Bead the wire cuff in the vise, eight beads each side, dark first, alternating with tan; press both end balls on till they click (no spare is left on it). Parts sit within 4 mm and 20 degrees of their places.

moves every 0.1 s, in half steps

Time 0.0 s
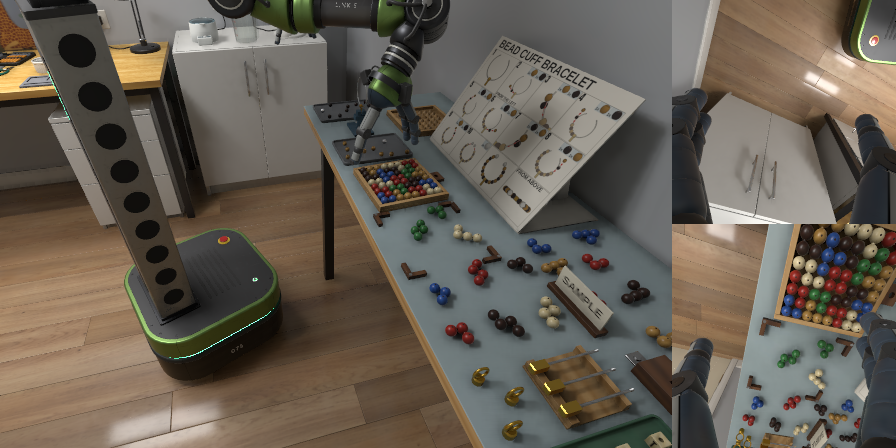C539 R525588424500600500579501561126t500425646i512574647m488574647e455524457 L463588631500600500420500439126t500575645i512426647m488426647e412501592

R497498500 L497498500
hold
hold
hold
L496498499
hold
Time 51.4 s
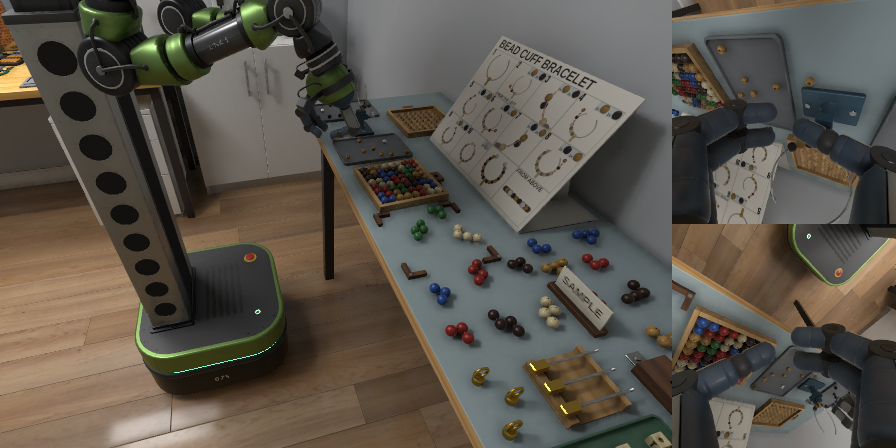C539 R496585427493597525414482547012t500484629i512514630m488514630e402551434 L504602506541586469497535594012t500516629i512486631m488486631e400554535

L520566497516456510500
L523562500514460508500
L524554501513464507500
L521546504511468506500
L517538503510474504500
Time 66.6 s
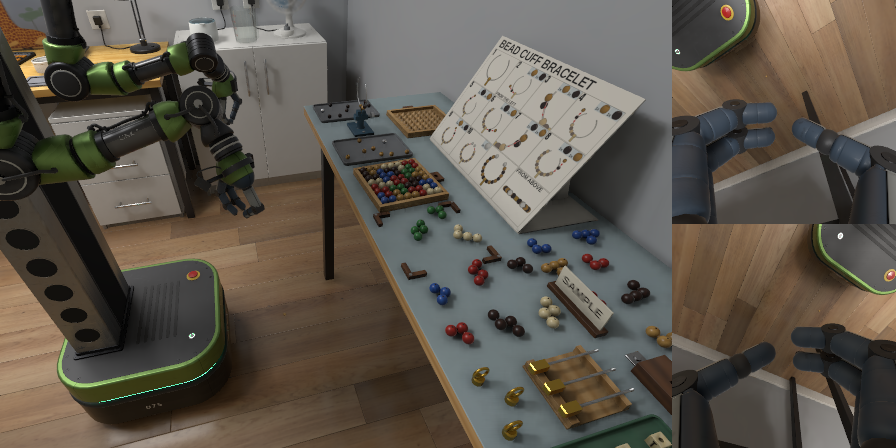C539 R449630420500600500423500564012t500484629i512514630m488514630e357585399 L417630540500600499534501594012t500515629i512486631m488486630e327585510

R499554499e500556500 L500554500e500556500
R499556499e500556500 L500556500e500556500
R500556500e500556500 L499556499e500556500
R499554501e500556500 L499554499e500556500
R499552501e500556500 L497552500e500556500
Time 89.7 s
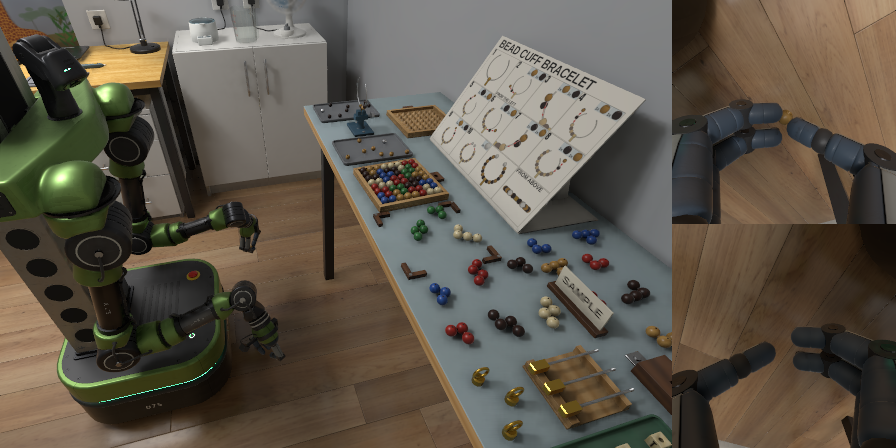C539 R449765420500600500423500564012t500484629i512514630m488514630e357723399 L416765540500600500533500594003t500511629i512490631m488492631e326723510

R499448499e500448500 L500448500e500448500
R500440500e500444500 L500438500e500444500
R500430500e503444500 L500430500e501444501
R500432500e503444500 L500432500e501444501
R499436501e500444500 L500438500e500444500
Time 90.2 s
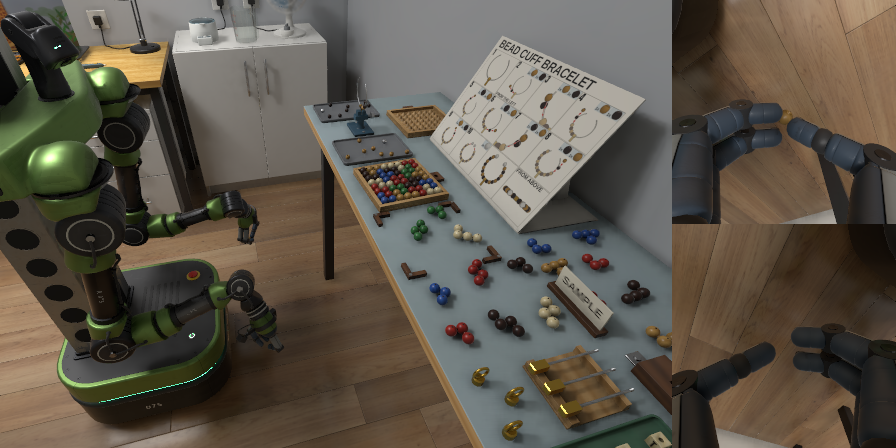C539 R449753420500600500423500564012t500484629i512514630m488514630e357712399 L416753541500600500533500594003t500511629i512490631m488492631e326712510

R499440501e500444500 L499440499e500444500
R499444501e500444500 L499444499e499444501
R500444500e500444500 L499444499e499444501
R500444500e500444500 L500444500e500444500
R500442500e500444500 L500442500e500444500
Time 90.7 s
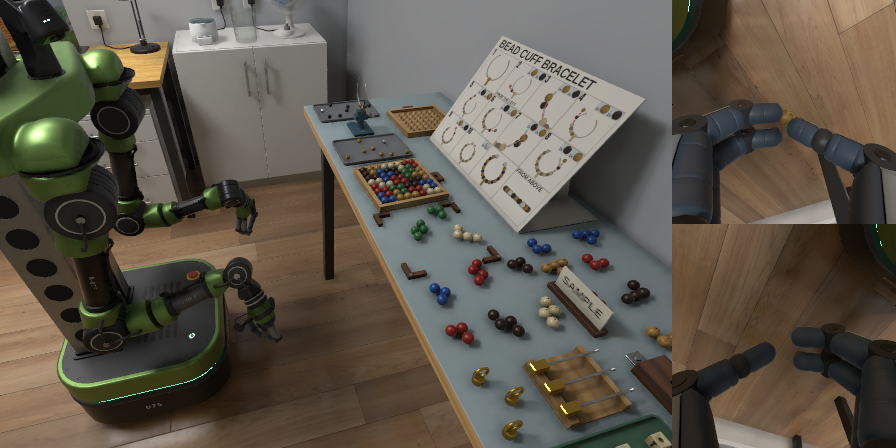C539 R449741420500600500423500564012t500484629i512514630m488514630e357701399 L416741540500600500533500594003t500511629i512490631m488492631e326701510

R499444499e500444500 L500444500e500444500
R499446499e500444500 L500446500e500444500
R499444499e500444500 L500444500e500444500
R500444500e500444500 L499444501e500444500
R500444500e500444500 L499444501e497444500
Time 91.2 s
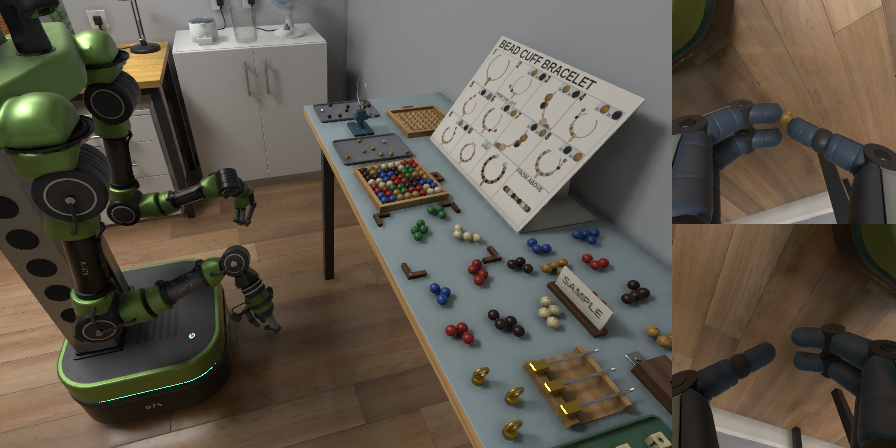C539 R449730420500600500423500564012t500484629i512514630m488514630e357689399 L416730540500600500533500594003t500511629i512490631m488492631e327689510

R500442500e500444500 L499442499e500444500
R500444500e500444500 L499444499e499444501
R500444500e500444500 L499444499e500444500
R500442500e500444500 L500442500e500444500
R499444499e500444500 L500444500e500444500
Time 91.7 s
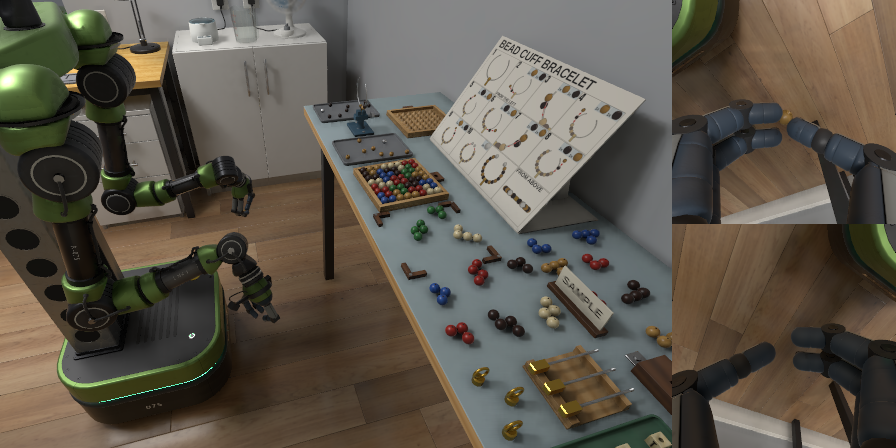C539 R449718420500600500423500564012t500484629i512514630m488514630e357678399 L416719540500600500533500594003t500511629i512490631m488492631e326678510

R497442500e500444500 L500442500e500444500
R497446500e499444499 L500444500e500444500
R499444501e500444500 L500444500e500444500
R500444500e500444500 L500444500e500444500
R500442500e500444500 L499444501e500444500
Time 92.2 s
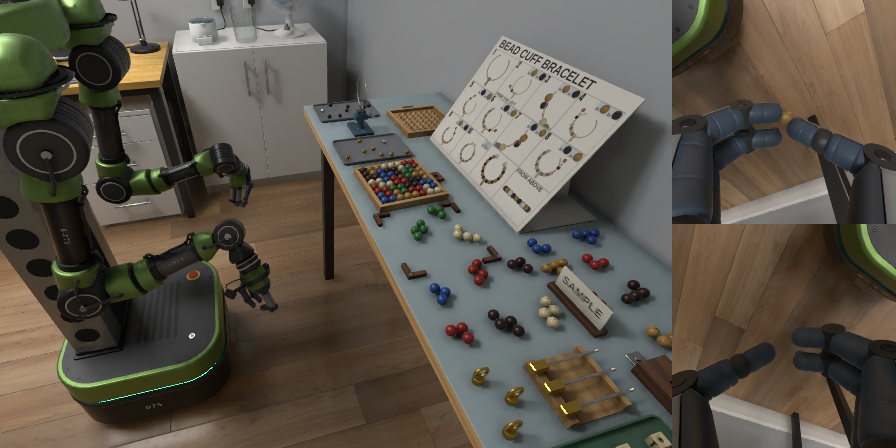C539 R449707420500600500423500564012t500484629i512514630m488514630e357667399 L416707540500600500533500594003t500511629i512490631m488492631e327667510

R500444500e500444500 L497444500e497444500
R500442500e500444500 L497442500e500444500
R500442500e500444500 L499442499e500444500
R499442499e500444500 L500442500e500444500
R499444499e500444500 L500444500e500444500
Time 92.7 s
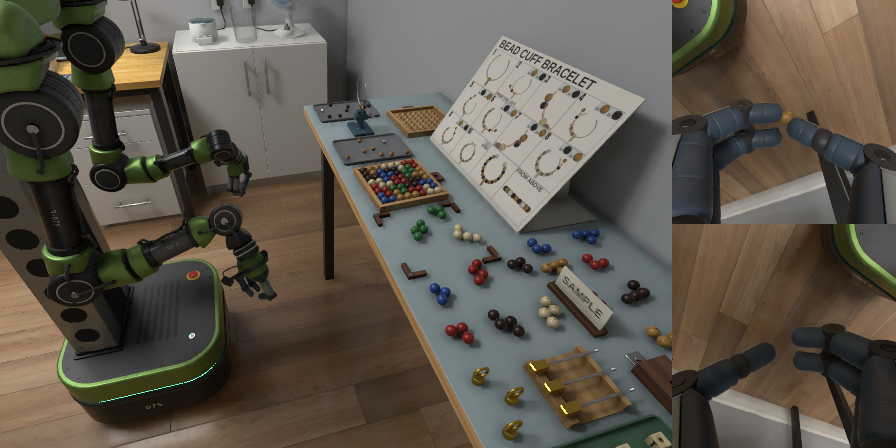C539 R449696420500600500423500564012t500484629i512514630m488514630e357655399 L416696540500600500533500594003t500511629i512490631m488492631e326655510

R499446499e500444500 L500446500e500444500
R500446500e500444500 L500444500e500444500
R500446500e500444500 L500446500e499444501
R499452501e499444499 L499452499e497444500
R497460500e499448499 L499460499e497448500
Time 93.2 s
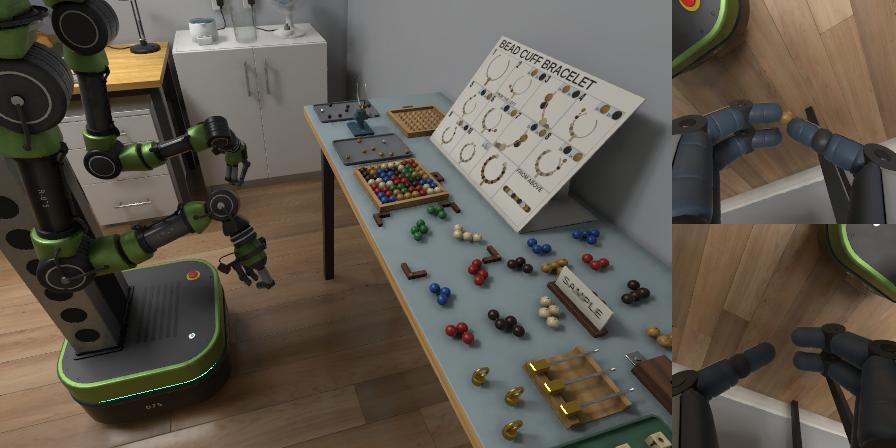C539 R449685420500600500423500564012t500484629i512514630m488514630e357644399 L416685540500600500533500594003t500511629i512490631m488492631e326644510

R497470500e499460499 L499470499e497460500
R499478499e499476499 L500480500e500476500
R500488500
L499494501
hold
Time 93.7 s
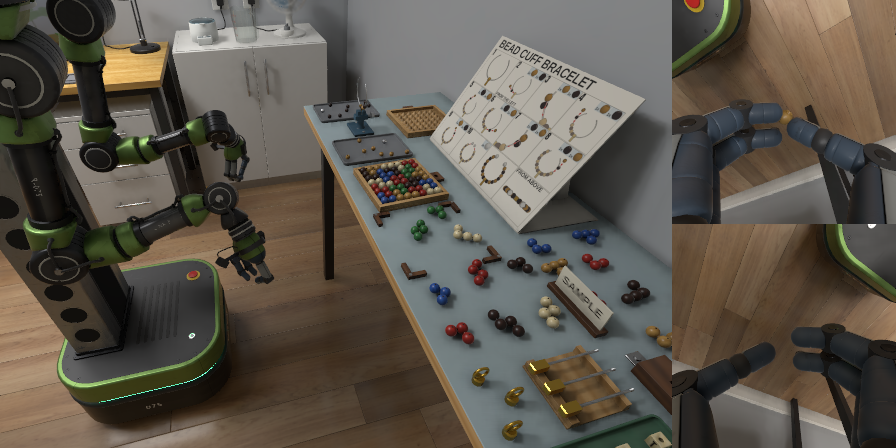C539 R449681420500600500423500564012t500484629i512514630m488514630e357639399 L416681540500600500533500594003t500511629i512490631m488492631e326639510

hold
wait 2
R500494500 L499494499
R499486499e500488500 L499486499e500488500
R499476499e500476500 L500476500e500476500
R499466499e499464499 L500466500e500464500
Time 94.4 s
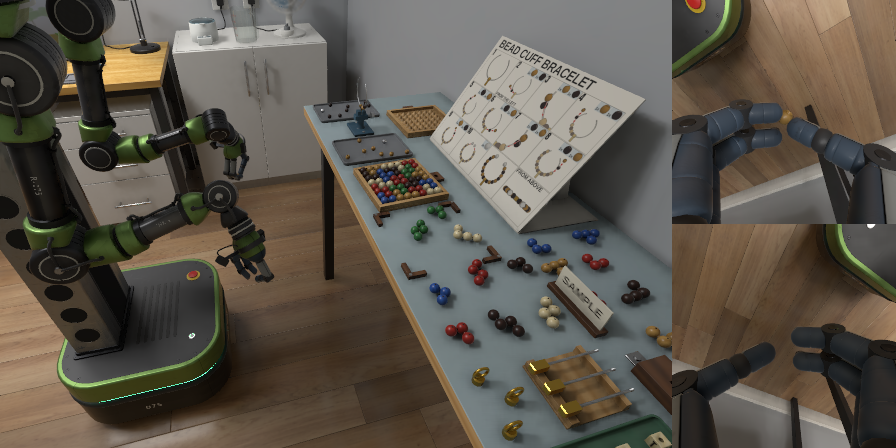C539 R449679420500600500423500564012t500484629i512514630m488514630e357638399 L416679540500600500533500594003t500511629i512490631m488492631e326637510

R500460500e500456500 L500458500e500458500
R500450500e500452500 L499450499e500450500
R499442501e500446500 L499442499e500446500
R497432500e501444501 L500434500e501444501
R497430500e501444501 L500432500e501444501
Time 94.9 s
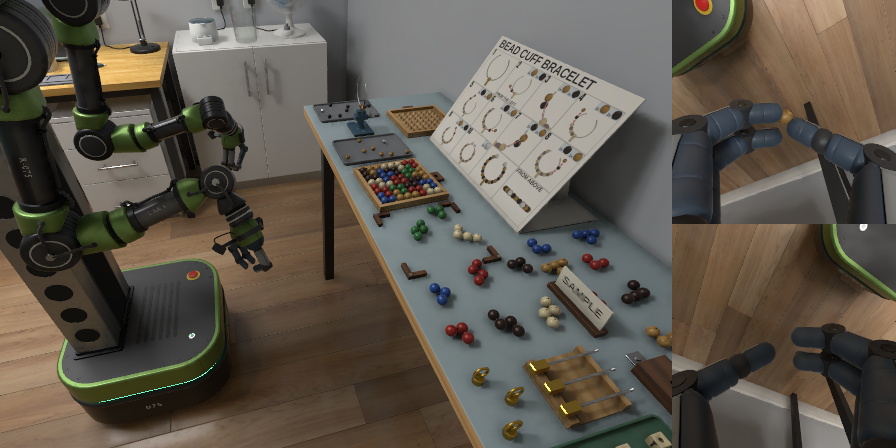C539 R449669420500600500423500564012t500484629i512514630m488514630e357628399 L416669540500600500533500594003t500511629i512490631m488492631e326628510

R499436499e501444501 L500436500e501444501
R500438500e501444501 L497438500e500444500
R500442500e500444500 L497440500e500444500
R500444500e500444500 L497444500e500444500
R499446499e500444500 L500444500e500444500
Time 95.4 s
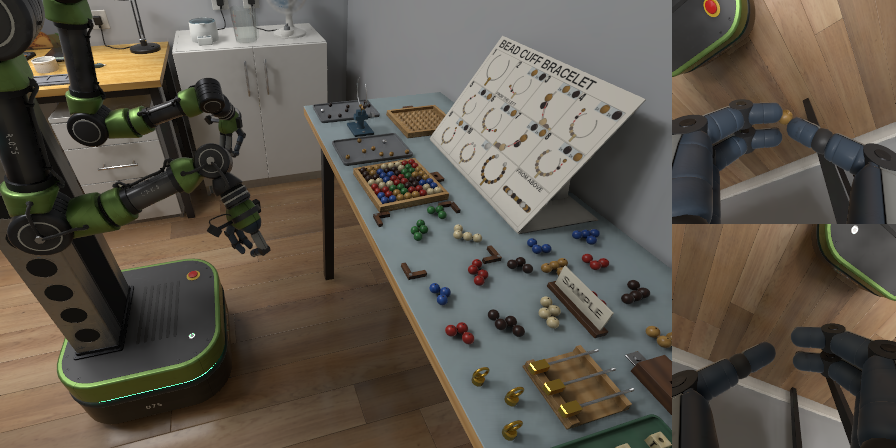C539 R449657420500600500423500564012t500484629i512514630m488514630e357616399 L416657540500600500533500594003t500511629i512490631m488492631e326616510

R499444499e500444500 L500444500e500444500
R497444500e500444500 L500444500e500444500
R497442500e500444500 L499442499e500444500
R499444501e500444500 L499444499e500444500
R500444500e500444500 L499444499e499444501
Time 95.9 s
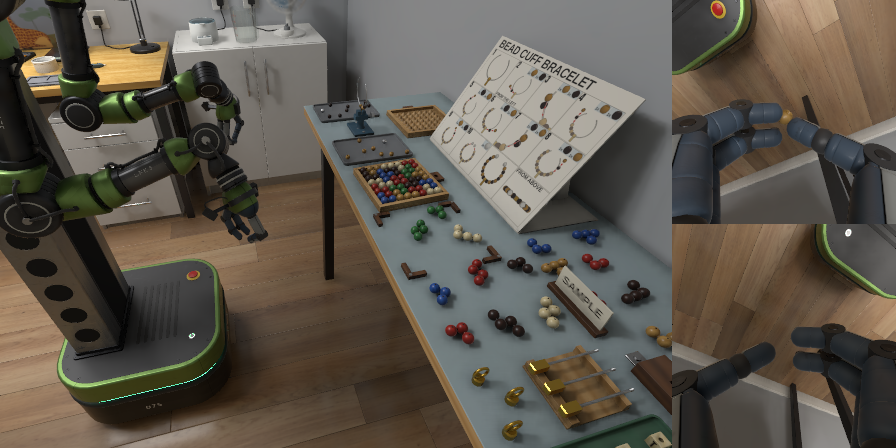C539 R449645420500600500423500564012t500484629i512514630m488514630e357605399 L416645540500600500533500594003t500511629i512490631m488492631e326605510

R500442500e500444500 L497444500e500444500
R499442499e500444500 L499444501e500444500
R499444499e500444500 L499444501e500444500
R499442499e500444500 L500442500e500444500
R499444499e500444500 L499442499e500444500
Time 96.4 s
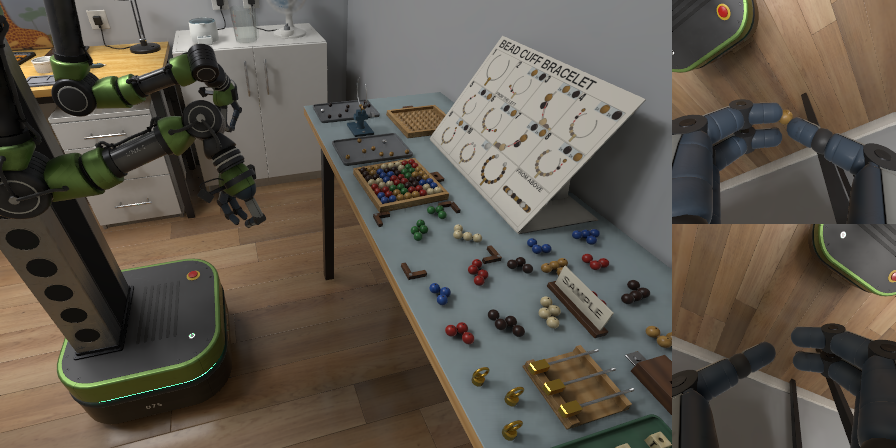C539 R449634420500600500423500564012t500484629i512514630m488514630e357594399 L416634541500600500533500594003t500511629i512490631m488492631e326594510

R499444501e500444500 L499444499e500444500
R499444501e500444500 L499444499e500444500
R499442501e500444500 L499442499e500444500
R499444499e500444500 L500444500e500444500
R499444499e500444500 L499442501e500444500
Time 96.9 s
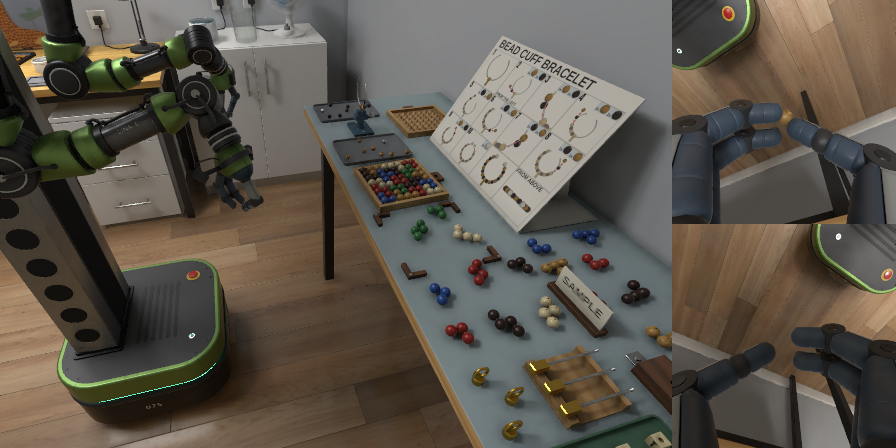C539 R449623420500600500423500564012t500484629i512514630m488514630e357582399 L416623540500600500533500594003t500511629i512490631m488492631e326582510

R499444499e500444500 L499444501e500444500
R499444499e500444500 L497444500e500444500
R497444500e500444500 L499446499e499444501
R499444501e500444500 L499444499e500444500
R499444501e500444500 L499444499e500444500
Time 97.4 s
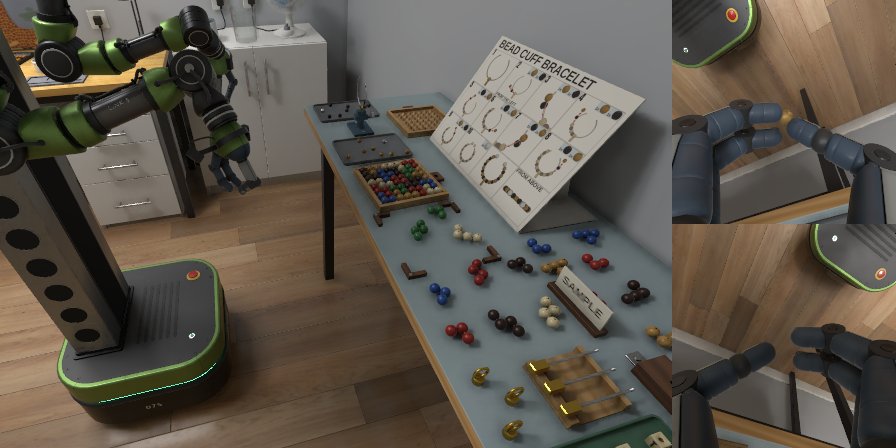C539 R449612420500600500423500564012t500484629i512514630m488514630e357571399 L416612540500600500533500594003t500511629i512490631m488492631e326571510

R500442500e500444500 L500442500e500444500
R499442499e500444500 L500442500e500444500
R499442499e500444500 L499442501e500444500
R499446499e500444500 L497444500e500444500
R499450499e499444499 L497450500e497444500
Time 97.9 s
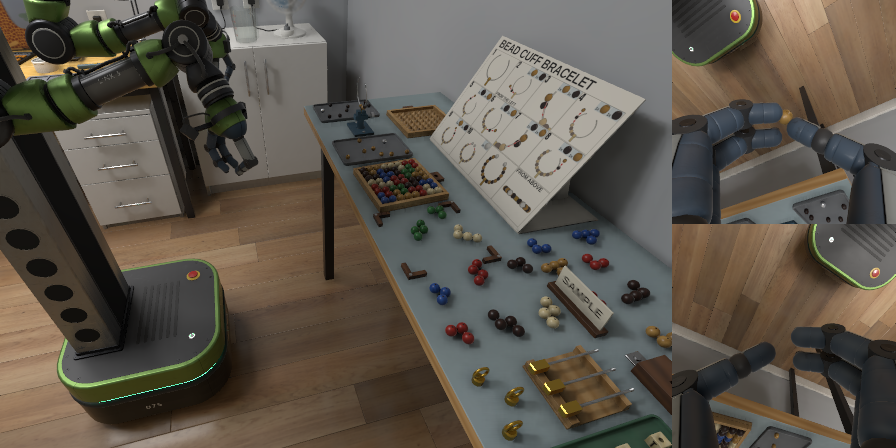C539 R449600420500600500423500564012t500484629i512514630m488514630e357560399 L416600541500600500533500594003t500511629i512490631m488492631e326560510

R497458500e499444499 L499458499e497444500
R497466500e499456499 L499468499e497456500
R499476501e499470499 L499476499e497470500
hold
hold
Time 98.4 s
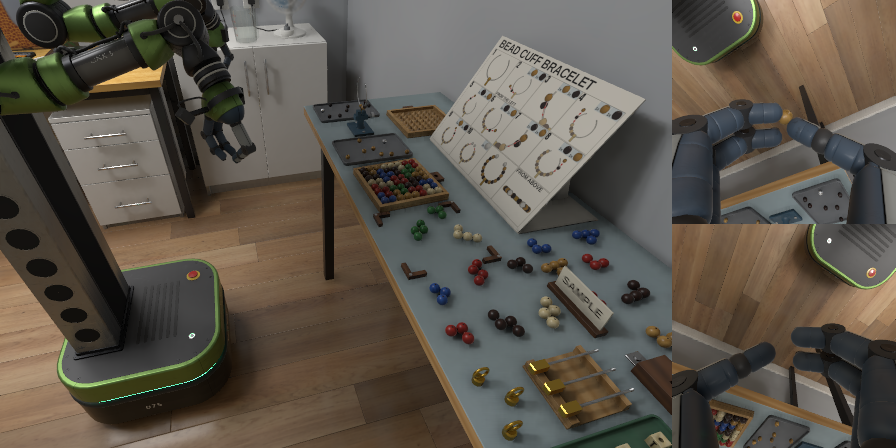C539 R449594420500600500423500564012t500484629i512514630m488514630e357552399 L416594540500600500533500594003t500511629i512490631m488492631e326551510

hold
hold
B503500500
R499498499 B511502500
B523505500
B536507500
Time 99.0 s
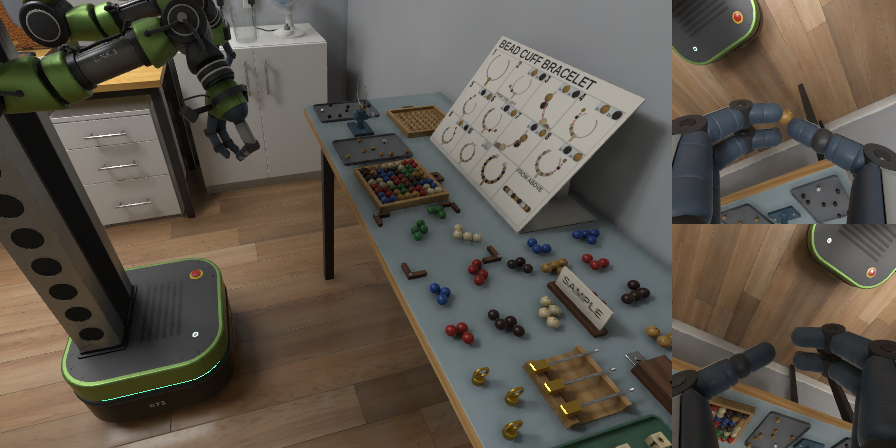C539 R452593421500600500423500564012t500484629i512514630m488514630e361552401 L419593542501600500533500594003t500511629i512490631m488492631e330551512

B547509500
B554510500
B558511500
B559511500
B557511500
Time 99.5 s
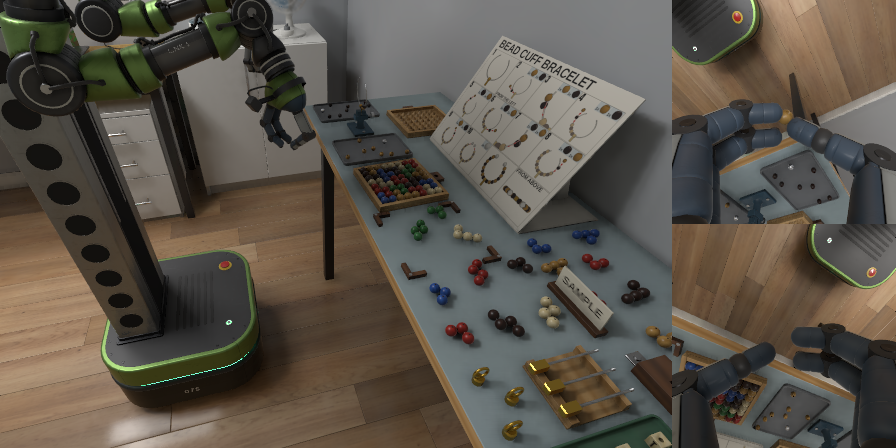C539 R479594434500600500423500564012t500484629i512514630m488514630e386552413 L446594555500600500533500594003t500511629i512490631m488492631e355551524

B551509500
B542508500
B531506500
L494496497 B519504500
hold
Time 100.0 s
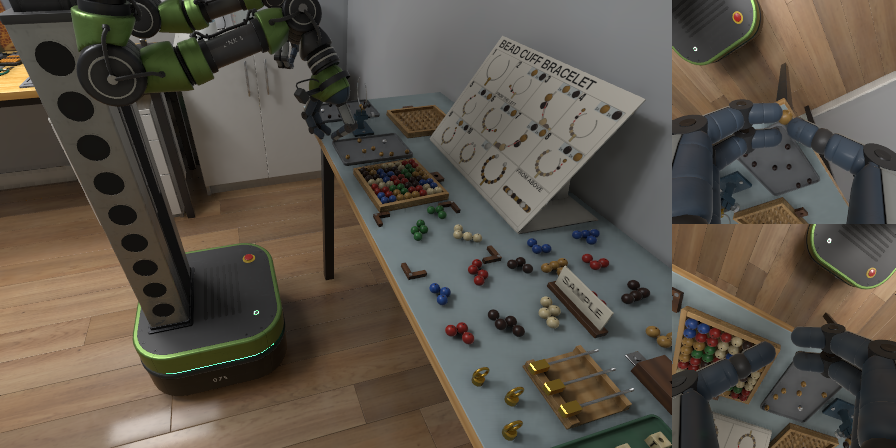C539 R497594444499600500423500564012t500484629i512514630m488514630e404551422 L464594564500600499533501594003t500511629i512490631m488492631e373551533

hold
hold
hold
hold
hold
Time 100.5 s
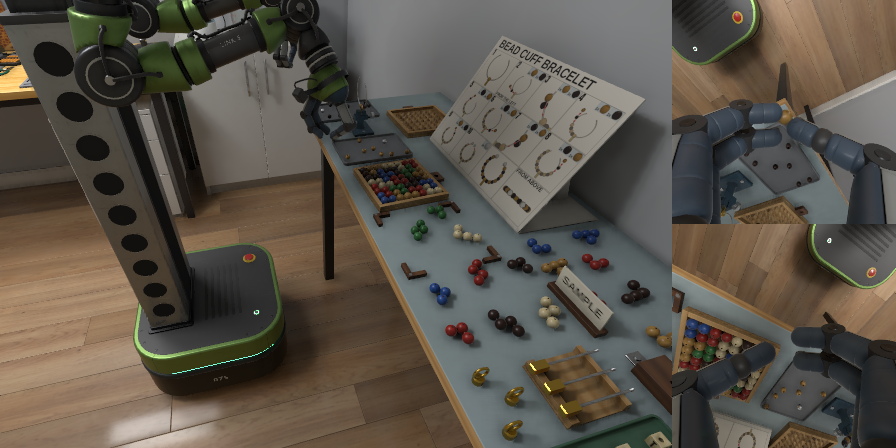C539 R497594443500600500423500564012t500484629i512514630m488514630e405552422 L463594563500600500533500594003t500511629i512490631m488492631e374551533

hold
hold
hold
R499496496503498500500 L503502497
R501492490504496501500 L513508496500502500500
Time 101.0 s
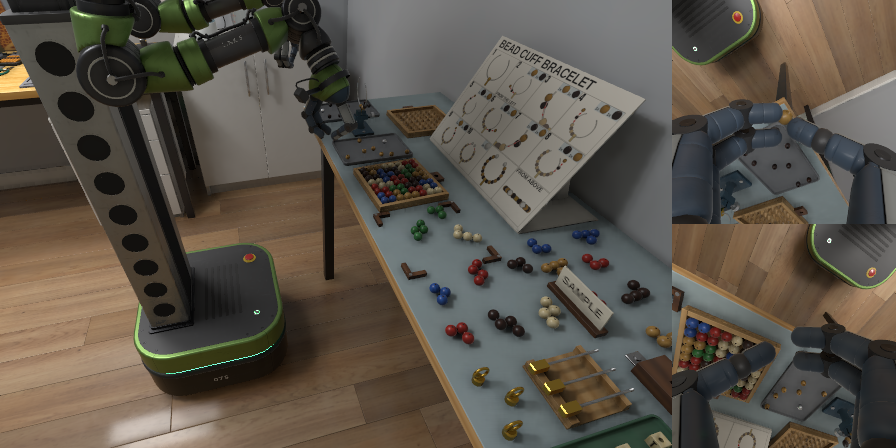C539 R497594443500600500423500564012t500484629i512514630m488514630e405552422 L464594564500600500533500594003t500511629i512490631m488492631e374551533

R507486482510494501500 L531518492500504500500
R510480470513492501500 L548526486500508500500
R514474460520488503500 L571536480500510500500
R516468453523484503500 L588544475499512499500
R517464449525482503500 L606552470499514499500
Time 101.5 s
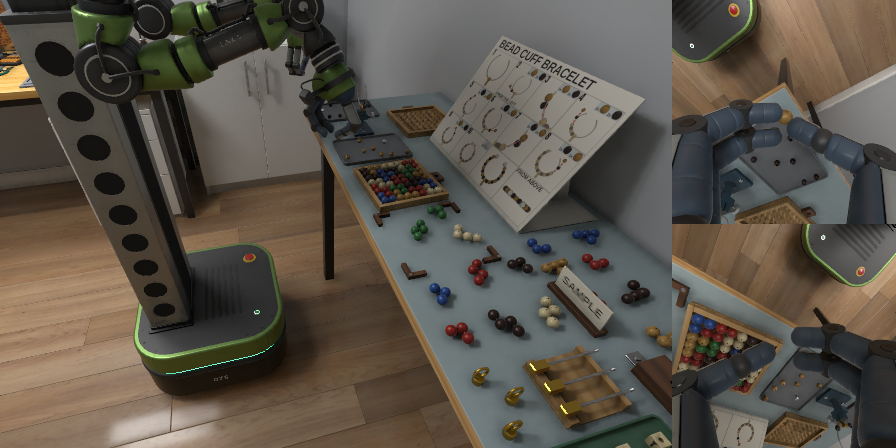C539 R499590438497599511419492558012t500484629i512514630m488514630e404552426 L474600561500600500538500593003t500511629i512490631m488492631e382553535

R516466453523484503500 L619556466499516499500
R513472459520486503500 L627556463500516500500
R511478469514490503500 L627554463500516500500
R507484476510492501500 L623552465499516499500
R504488484507496501500 L613548469499516499500
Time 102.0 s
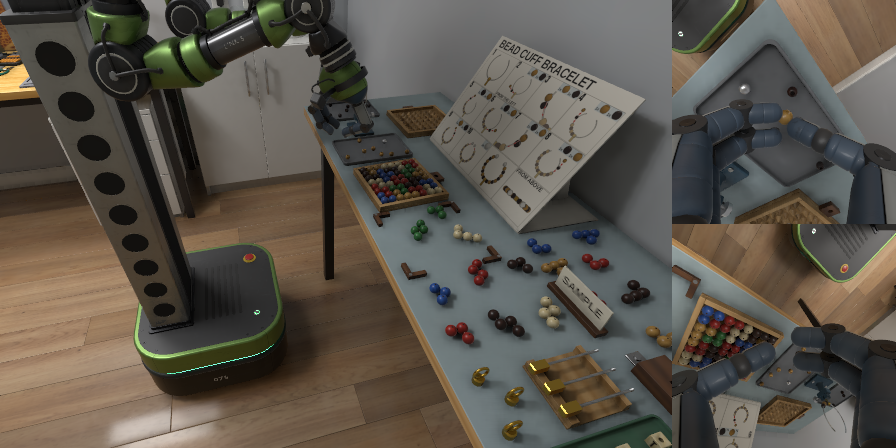C539 R502585430493597523414483548012t500484629i512514630m488514630e408552431 L499611554499600499548501588003t500511629i512490631m488492631e405553537

R500492492 L596542472499514499500
L582536477499512499500
L566530482499508499500
L552526484499506499500
L537518489
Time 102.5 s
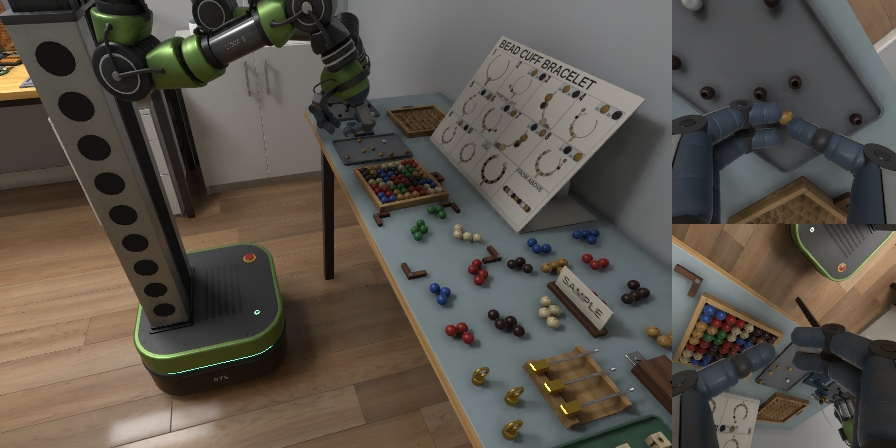C539 R502584429493597525414481547012t500484629i512514630m488514630e409553431 L516619549499600498554502584003t500511629i512490631m488492631e422550536

L521514493499504499500
L511506497
hold
hold
hold
hold
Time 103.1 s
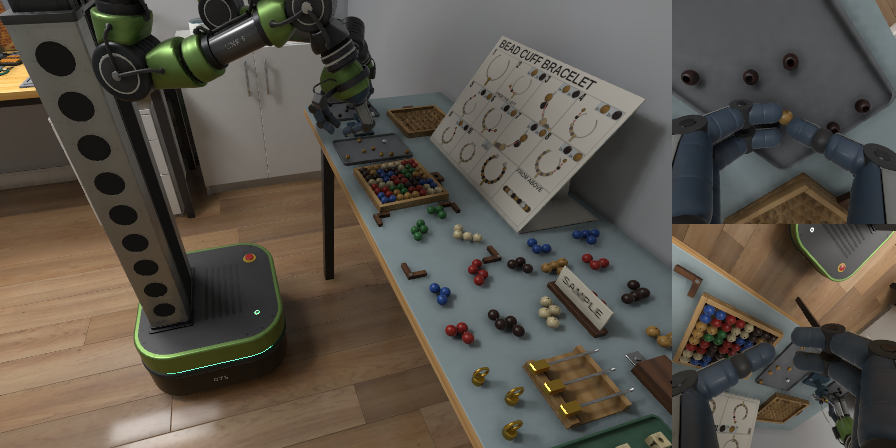C539 R502584429493597525414481547012t500484629i512514630m488514630e409553431 L520621548499600498556502583003t500511629i512490631m488492631e425549536

hold
L497498500
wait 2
L499502499
L499506499
L500508497
L500508497
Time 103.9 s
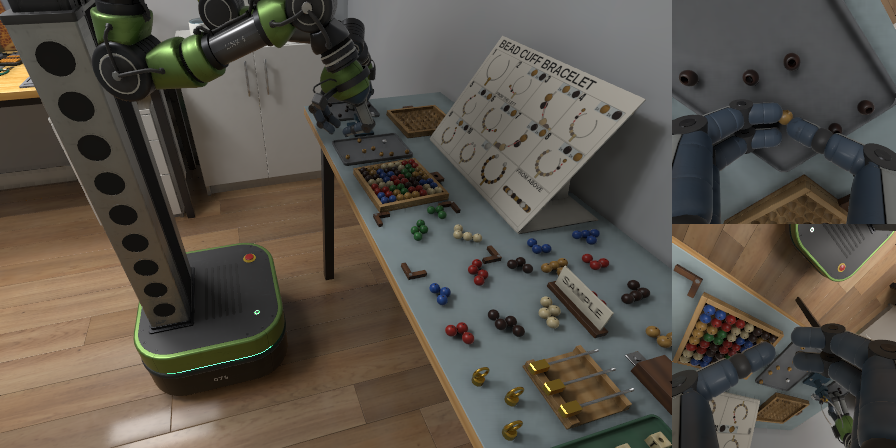C539 R502584429493597525414481547012t500484629i512514630m488514630e409553431 L520622548499600498556502583003t500511629i512490631m488492631e425549536

L501506499
hold
L500500500
hold
hold
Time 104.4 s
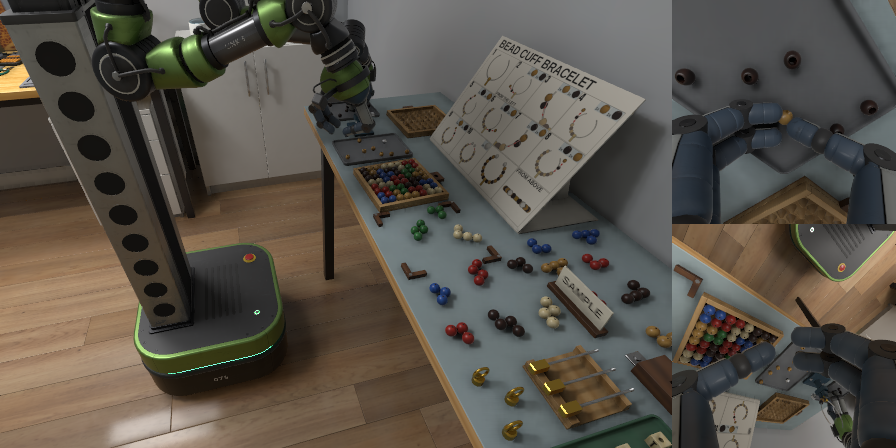C539 R502584429493597525414481547012t500484629i512514630m488514630e409553431 L520623548499600498556502583003t500511629i512490631m488492631e426548536

Li500501499
Lt500501500i500501500
Lt500502500i500498500m500498500
Lt500503500i500497500m500497500
Lt500504500i500495500m500495500
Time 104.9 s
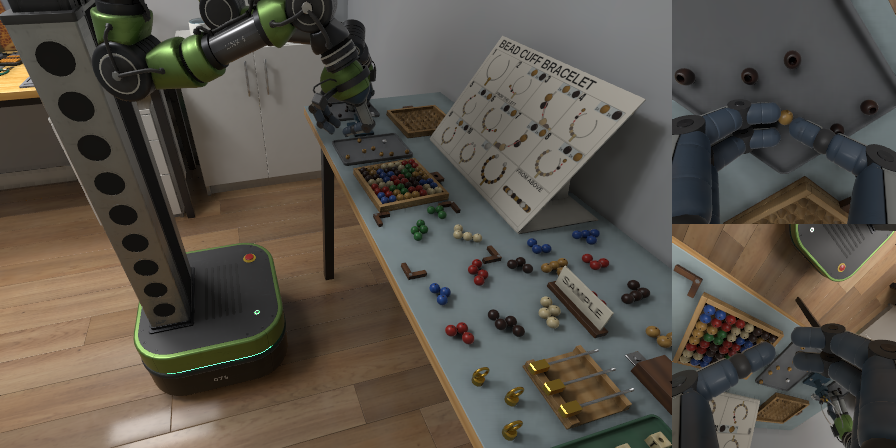C539 R502584429493597525414481547012t500484629i512514630m488514630e409553431 L520623548499600498556502583007t500513629i512488631m488490631e426548536

hold
Lt500501500i500498500m500497500
Lm500498500
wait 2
L497496500
L497490500
L497484500
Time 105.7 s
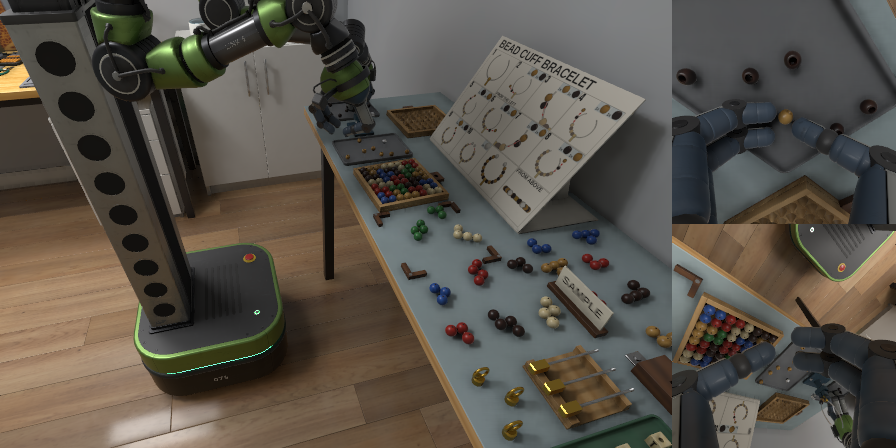C539 R502584429493597525414481547012t500484629i512514630m488514630e409553431 L520622548499600498556502583012t500515629i512485631m488486631e426548536

L499476501
L497476500
L500478500
L499486499
hold
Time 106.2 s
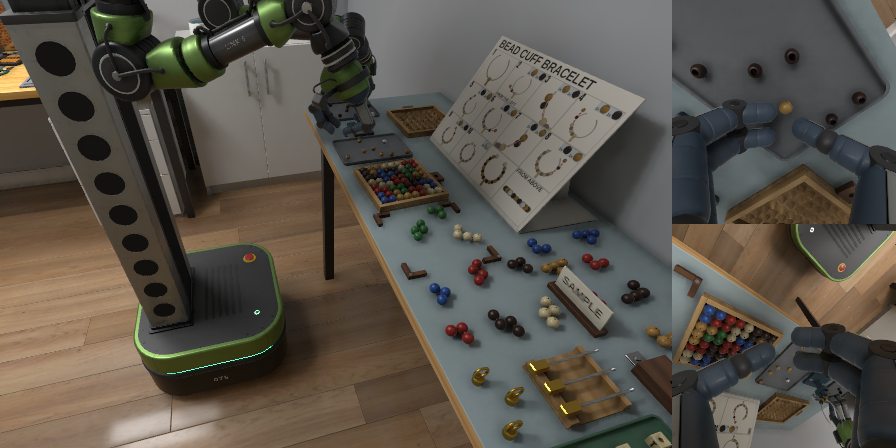C539 R502584429493597525414481547012t500484629i512514630m488514630e409553431 L520618548499600498556502583012t500515629i512485631m488486631e425549536

L497496500
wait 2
L499498501501502499500
L500498503503504497500
L503500503504510496500
L504500504506514494500
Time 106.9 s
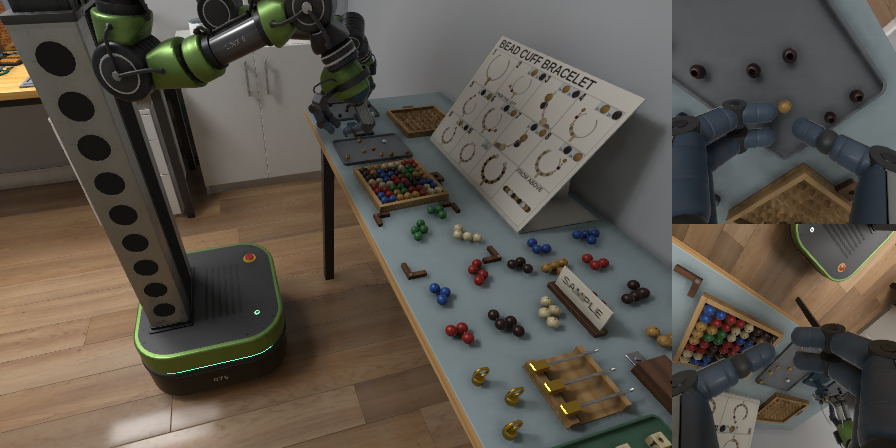C539 R502584429493597525414481547012t500484629i512514630m488514630e409553431 L520618548500600499557501582012t500515629i512485631m488486631e424549536

L504500504507516493500
L504500504507516493500
L504500504507516493500
L504500504507514493500
L503500503506514494500
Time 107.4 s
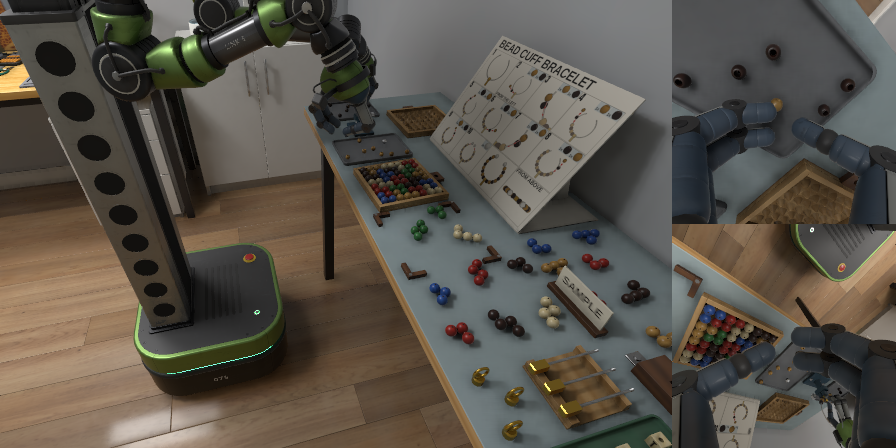C539 R502584429493597525414481547012t500484629i512514630m488514630e409553431 L522618549505600504566494575012t500515629i512485631m488486631e422550536

L503500503506512494500
L503500503506512494500
L501500504506510494500
L501500504504510496500
L503498503504508496500
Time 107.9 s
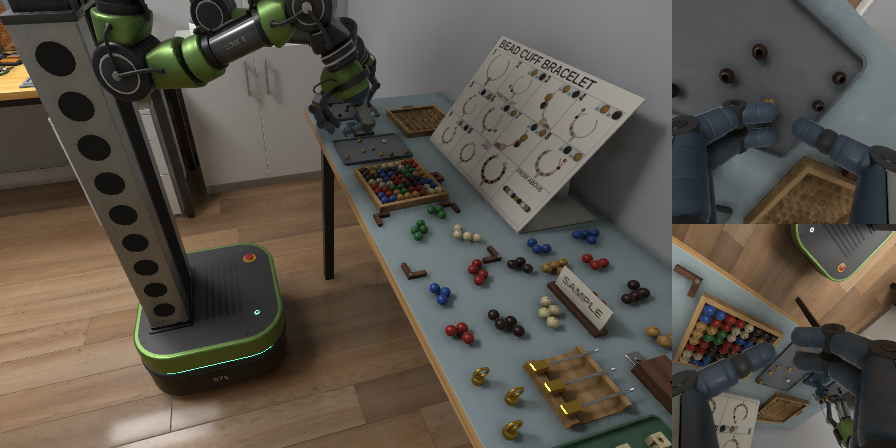C539 R502584429493597525414481547012t500484629i512514630m488514630e409553431 L523619550509599507572489569012t500515629i512485631m488486631e420550536

L503500503503508497500
L501500501503508497500
L499506501
L499510501
L499510499
